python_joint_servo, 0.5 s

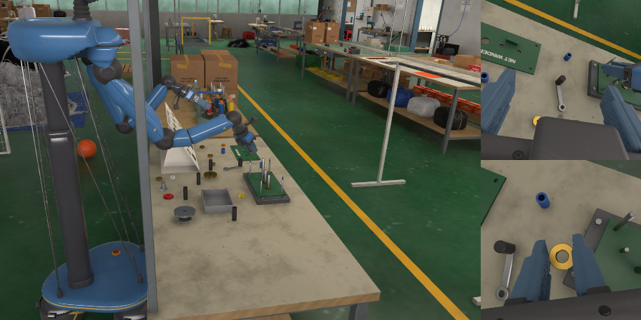R joints 8 29 81 17 -77 153, 718 -245 941, 56 20 -81, 33 -94 -1, 26. L joints -23 14 126 0 -83 17, 581 4 1108, 77 -33 -54, -22 -94 25, 94. Torso joints 686. Base. Camera -159 -1866 1621, 42 83 -37, 90 -44 3
right.servo_j([0.143, 0.505, 1.406, 0.289, -1.347, 2.677])
right.gripper.move(0.026)
left.servo_j([-0.400, 0.251, 2.204, -0.001, -1.457, 0.305])
left.gripper.move(0.094)
torso.move(0.686)
base.move(0.000, 0.000, 0.000)

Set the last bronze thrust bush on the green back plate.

right.servo_j([0.292, 0.551, 1.406, 0.273, -1.360, 2.723])
right.gripper.move(0.000)
